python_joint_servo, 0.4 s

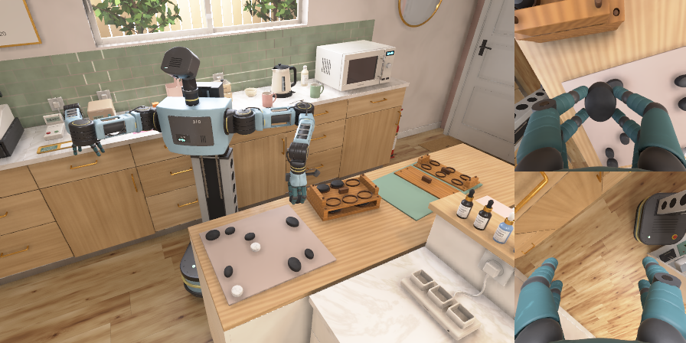R joints 98 26 84 116 83 89 -52, 78 -591 182, 0 0 -100, 0 100 0, 112, tips 19 -66 131, 19 66 131, -19 66 131, -19 -66 131. L joints 89 118 -95 125 -92 85 23, 271 482 123, 0 -1 -100, 96 28 0, 30, tips 19 23 130, 19 -23 130, -19 -23 131, -19 24 131. Torso joints 681. Base. Camera 1302 514 916, -83 -16 -54, -16 99 -4
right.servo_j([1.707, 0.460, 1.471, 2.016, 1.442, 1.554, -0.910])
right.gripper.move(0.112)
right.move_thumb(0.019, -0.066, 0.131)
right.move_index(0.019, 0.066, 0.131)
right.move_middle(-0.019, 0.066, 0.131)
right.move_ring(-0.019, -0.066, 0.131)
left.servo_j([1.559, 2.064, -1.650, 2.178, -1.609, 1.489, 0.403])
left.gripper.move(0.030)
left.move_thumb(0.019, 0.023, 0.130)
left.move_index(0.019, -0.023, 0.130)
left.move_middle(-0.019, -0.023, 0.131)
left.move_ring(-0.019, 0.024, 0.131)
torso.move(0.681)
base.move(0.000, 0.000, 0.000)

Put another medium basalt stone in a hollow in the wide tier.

right.servo_j([1.705, 0.460, 1.475, 2.017, 1.445, 1.550, -0.911])
left.servo_j([1.577, 2.130, -1.615, 1.792, -1.581, 1.534, 0.078])
left.gripper.move(0.016)
left.move_thumb(0.019, 0.011, 0.126)
left.move_index(0.019, -0.002, 0.122)
left.move_middle(-0.019, -0.002, 0.123)
left.move_ring(-0.019, 0.001, 0.123)
torso.move(0.682)
